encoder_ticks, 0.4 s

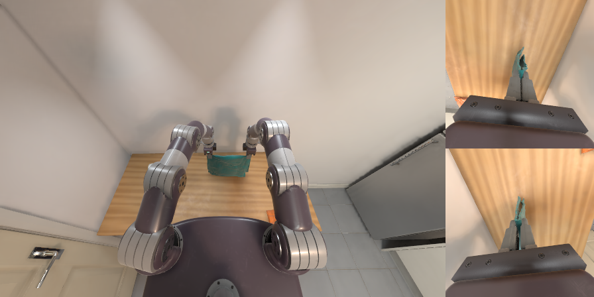R joints -3 70 0 71 0 39 -87, 570 -167 1061, 0 0 -100, -100 0 0, 11. L joints -12 67 11 58 0 43 -79, 571 83 1061, 0 0 -100, 100 -1 0, 7. Torso joints 978. Base. Head 0 52. Camera 21 -1 1847, 61 0 -79, 0 -100 0
2019,2847,2049,2855,2047,2488,1054,11,1915,2816,2174,2711,2051,2540,1150,7,978,0,0,2048,2047,2639

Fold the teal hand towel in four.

2019,2847,2049,2855,2047,2488,1054,6,1915,2815,2174,2711,2051,2539,1150,5,978,0,0,2048,2048,2639
